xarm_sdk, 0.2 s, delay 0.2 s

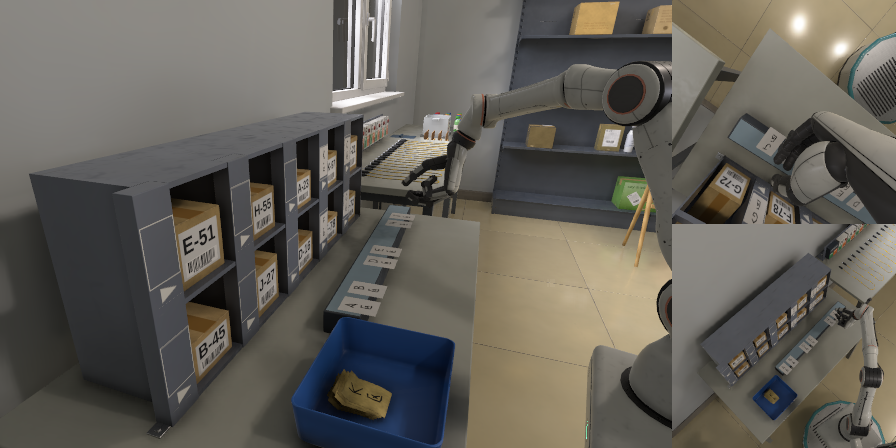R 699 -366 155, 88 19 -43, -42 -8 -90, 16, tips 22 48 176, 33 85 178, 9 86 178, -14 57 94, -30 55 85. Base. Camera 286 750 485, 48 -80 -36, -85 -52 1
arm.set_servo_cartesian([699.4, -365.8, 154.7, -115.4, 0.4, -77.7])
arm.set_gripper_position(100)
arm.move_thumb(21.5, 48.0, 176.5)
arm.move_index(33.1, 85.0, 178.0)
arm.move_middle(8.8, 85.6, 177.8)
arm.move_ring(-13.9, 57.0, 94.0)
arm.move_little(-30.3, 55.3, 85.0)
base.move(0.0, 0.0, 0.0)

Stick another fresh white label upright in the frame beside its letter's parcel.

arm.set_servo_cartesian([660.0, -402.1, 109.7, -118.2, -0.4, -76.8])
arm.set_gripper_position(98)
arm.move_thumb(21.4, 48.1, 176.5)
arm.move_index(34.0, 85.1, 178.0)
arm.move_middle(8.9, 85.7, 177.9)
arm.move_ring(-13.9, 57.0, 94.2)
arm.move_little(-29.2, 55.4, 84.7)
base.move(-0.1, 0.0, 0.0)
